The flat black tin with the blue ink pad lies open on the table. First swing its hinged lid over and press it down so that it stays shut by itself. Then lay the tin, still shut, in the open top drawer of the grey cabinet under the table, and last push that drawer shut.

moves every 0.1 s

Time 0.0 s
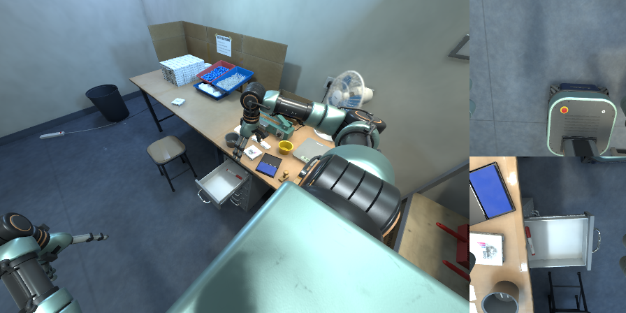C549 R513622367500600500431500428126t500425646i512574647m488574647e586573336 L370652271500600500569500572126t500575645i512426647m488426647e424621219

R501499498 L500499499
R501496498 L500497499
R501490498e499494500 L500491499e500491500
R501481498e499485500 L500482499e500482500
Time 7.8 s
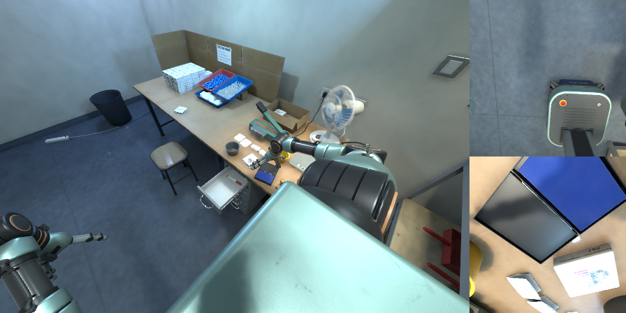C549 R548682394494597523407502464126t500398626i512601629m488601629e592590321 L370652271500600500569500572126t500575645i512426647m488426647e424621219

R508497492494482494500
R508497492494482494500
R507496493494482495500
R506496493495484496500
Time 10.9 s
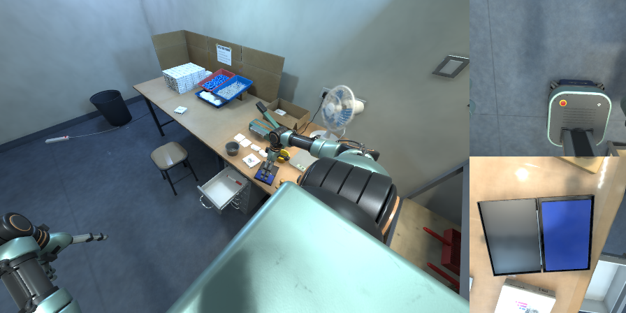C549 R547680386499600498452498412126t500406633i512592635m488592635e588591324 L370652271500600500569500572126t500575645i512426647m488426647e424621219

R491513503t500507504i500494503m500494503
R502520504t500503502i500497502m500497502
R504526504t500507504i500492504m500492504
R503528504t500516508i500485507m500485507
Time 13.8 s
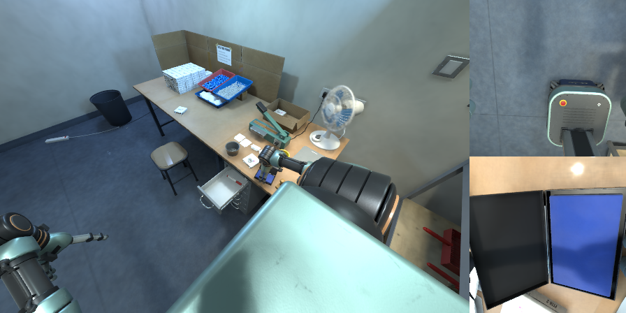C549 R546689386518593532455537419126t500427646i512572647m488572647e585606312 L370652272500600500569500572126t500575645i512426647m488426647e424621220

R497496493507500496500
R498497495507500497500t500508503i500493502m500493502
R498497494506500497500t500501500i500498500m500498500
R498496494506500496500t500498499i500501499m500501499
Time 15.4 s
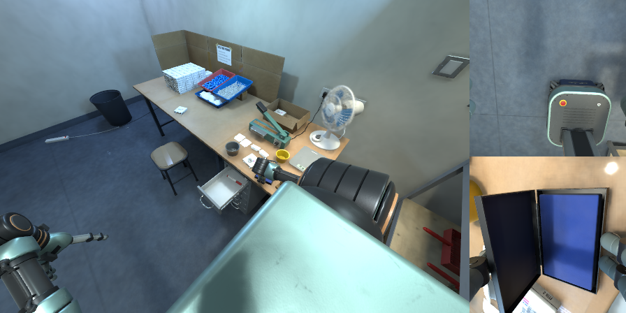C549 R544688382527584548460555427090t500447648i512554648m488554648e584613302 L370652272500600500569500572126t500575645i512426647m488426647e424621219

Rt500505499i500495499m500495499
Rt500493498i500505499m500505499
hold
hold
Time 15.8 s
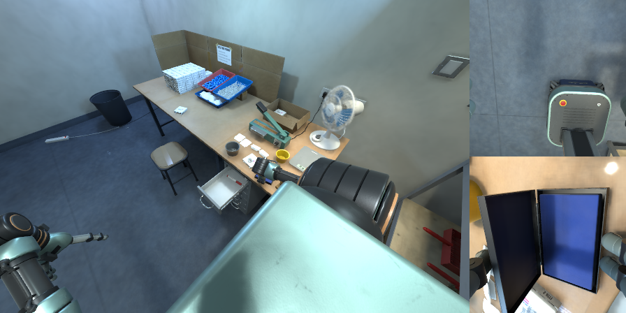C549 R544688382527584548460555427097t500443646i512557647m488557647e584613302 L370652272500600500569500572126t500575645i512426647m488426647e424621219

R500502498499501501500t500500499i500501499m500500499
R500504498497501502500t500508500i500492500m500496500
R500505498497501502500i500496500
R499503498497500502500t500505500i500493500m500492500
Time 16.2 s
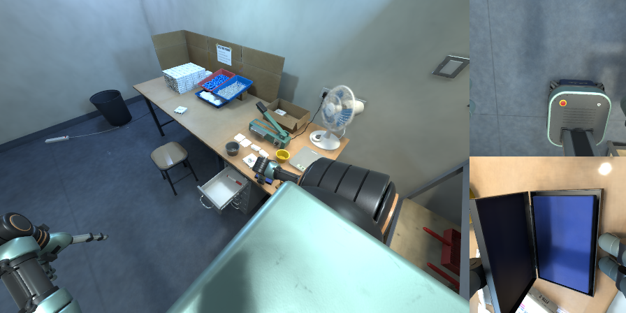C549 R544690382526586544458551425088t500449646i512553647m488554647e583613303 L370652272500600500569500572126t500575645i512426647m488426647e424621219

R499503496497500502500t500506500m500495500
R499502496497500502500t500506500i500492500m500493500
R499502496497500502500t500507500i500496500m500495500
R498501496t500506500i500492500m500492500
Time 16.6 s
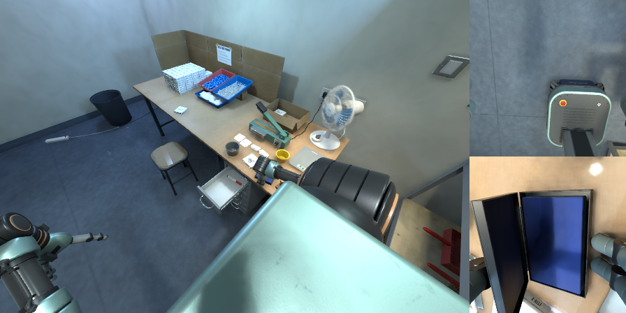C549 R543691380523588541456547423074t500455646i512546647m488546647e583613304 L370652272500600500569500572126t500575645i512426647m488426647e424621219

R498501496498500501500t500506500i500496500m500495500
R498502496498500501500t500506500i500492500m500492500
R499501496t500504500i500495500m500495500
R498501495499500501500t500507500i500492500m500492500
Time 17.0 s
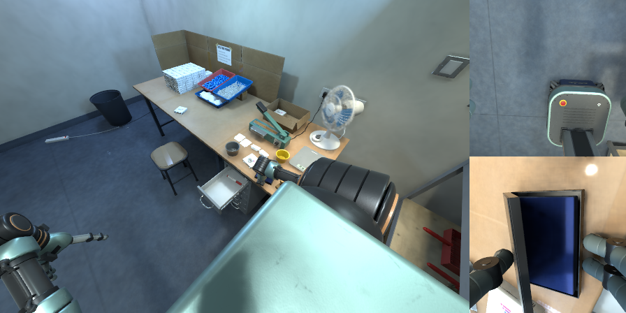C549 R542692379522589539456545422061t500461646i512539647m488539647e583613303 L370652272500600500569500572126t500575645i512426647m488426647e424621219

R498501495499500501500t500505500i500495500m500495500
R498501496498500501500t500508500i500492500m500492500
R499502496496500502500t500505500m500495500
R499502497495500503500t500508500i500491500m500492500
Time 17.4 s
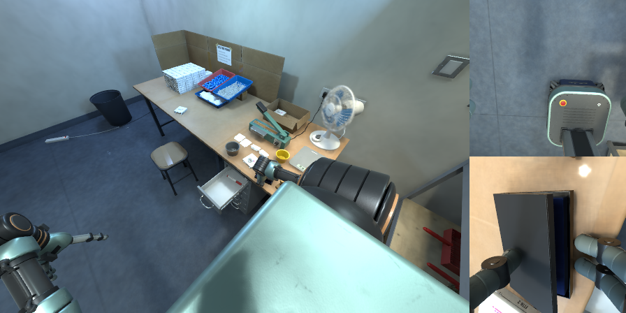C549 R542693378520592535455540420046t500468646i512531647m488532647e583613304 L370652272500600500569500572126t500575645i512426647m488426647e424621219

R500502498491500505500t500505500i500494500m500495500
R500501499487500508500t500504500m500495500
R500493499486500509500t500504499i500497499m500497499
R501485500487500508500t500506499i500495499m500496499
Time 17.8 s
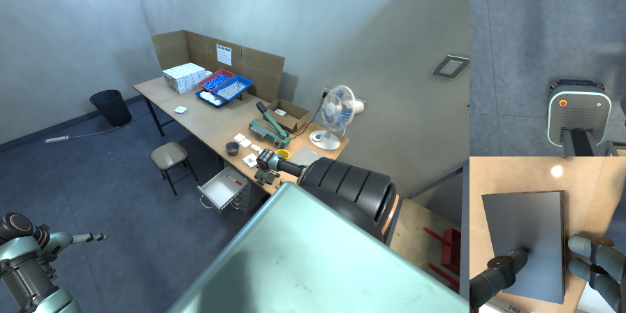C549 R541693377511598519452522415034t500474645i512525647m488526646e585609310 L370652272500600500569500572126t500575645i512426647m488426647e424621219

R504482505489500506500t500503499i500498499m500498499
R507483512492500505500t500497500i500503500m500502500
R510490516496500503500t500489501i500510501m500508501
R511497518t500494501i500505501m500504501
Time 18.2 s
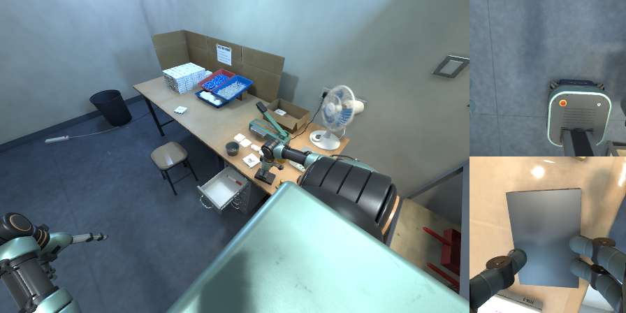C549 R544688382505599509451511414041t500470645i512529647m488529646e587601317 L370652271500600500569500572126t500575645i512426647m488426647e424621219

R509505513t500489500i500510500m500510500
R504510507500500500500
R502511502t500494500
R500510499m500503500
